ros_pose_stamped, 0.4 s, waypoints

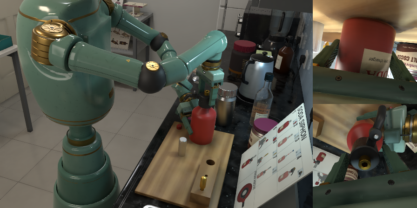R 523 -45 201, 0 0 -100, -52 86 0, 67. L 521 -43 59, 47 -74 -48, 84 54 0, 92. Base. Camera 465 -1059 740, -11 86 -50, 99 15 4
right_pose: {position: {x: 0.5230, y: -0.0446, z: 0.2013}, orientation: {x: -0.269, y: 0.963, z: 0.001, w: 0.002}}
right_gripper: {position: 0.0675}
left_pose: {position: {x: 0.5213, y: -0.0427, z: 0.0592}, orientation: {x: 0.415, y: 0.753, z: -0.244, w: 0.449}}
left_gripper: {position: 0.0922}
base: {forward: 0.0000, left: 0.0000, turn_left: 0.000}

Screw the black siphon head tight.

right_pose: {position: {x: 0.5197, y: -0.0430, z: 0.2480}, orientation: {x: -0.268, y: 0.963, z: 0.002, w: 0.004}}
left_pose: {position: {x: 0.5204, y: -0.0425, z: 0.0604}, orientation: {x: 0.414, y: 0.754, z: -0.248, w: 0.446}}
left_gripper: {position: 0.0819}
base: {forward: 0.0003, left: 0.0004, turn_left: 0.000}
